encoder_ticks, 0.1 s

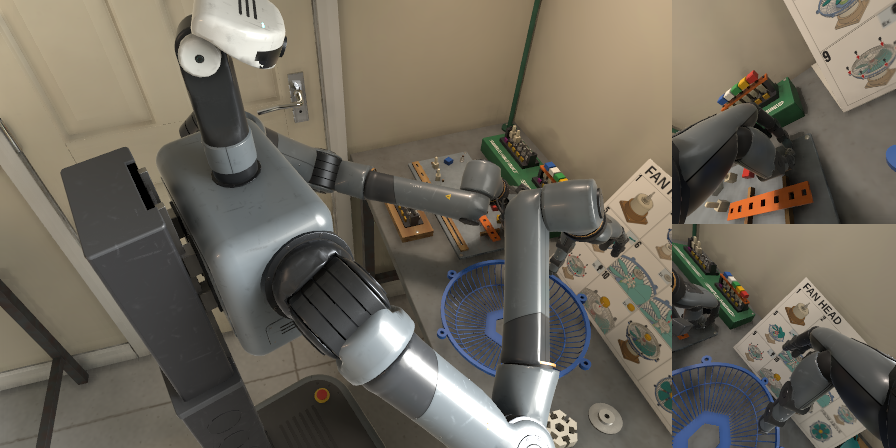R joints 22 49 -19 125 34 -89 43, 560 -233 193, 0 0 -100, 100 0 0, 96, tips 17 -13 122, 29 106 123, 6 107 125, -18 107 121. L joints 41 14 -51 75 9 -64 56, 661 -17 18, 5 -2 -100, -100 8 -5, 0, tips 17 -35 123, 25 -59 124, 6 -44 68, -13 -41 60. Torso joints 664. Base. Camera -68 -530 897, 31 62 -72, 86 -51 -7
2295,2606,1831,3472,2439,1034,2541,96,17,-13,122,29,106,123,6,107,125,-18,107,121,2518,2202,1466,2896,2146,1317,2688,0,17,-35,123,25,-59,124,6,-44,68,-13,-41,60,664,0,0,2048

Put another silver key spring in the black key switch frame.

2295,2606,1831,3472,2439,1034,2541,96,17,-13,122,29,106,124,6,107,125,-18,107,121,2516,2210,1474,2919,2148,1299,2685,0,18,-37,122,25,-57,123,6,-44,67,-13,-42,59,664,0,0,2048
